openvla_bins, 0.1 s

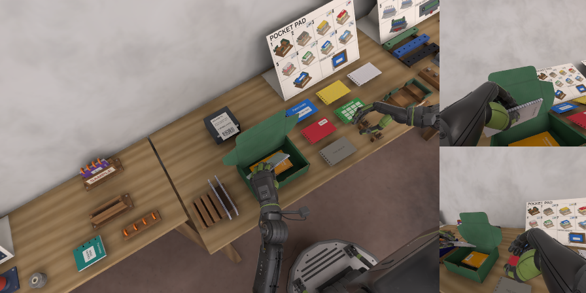R 470 -68 945, -63 53 56, -51 -83 22, 25, tips 15 27 125, 21 67 125, 4 67 125, -12 68 122, -28 69 109. L 175 75 962, 28 -42 86, 50 83 25, 2, tips 15 -38 124, 21 -55 126, 4 -55 125, -12 -54 122, -27 -53 109. Base. Camera 1070, -15 -45 -88

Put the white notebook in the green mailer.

128 128 128 128 128 128 67 128 128 128 128 128 128 128 128 128 128 128 128 128 128 128 136 125 133 129 128 134 0 128 128 128 128 128 128 128 128 128 128 128 128 128 128 128 128 128 128
